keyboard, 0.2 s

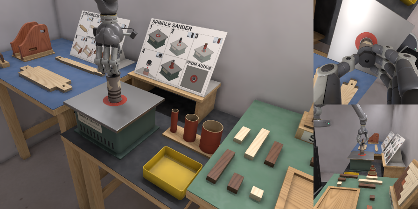R -166 366 861, 0 100 0, -22 0 -97, 34, tips 0 -27 175, 30 24 176, 0 31 178, -30 24 176. Camera 1399, 1 53 85, 100 -3 0

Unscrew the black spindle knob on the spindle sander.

> x16 thumb 0 4 -2 index 0 -4 -1 middle 0 -5 -1 ring 0 -4 -1
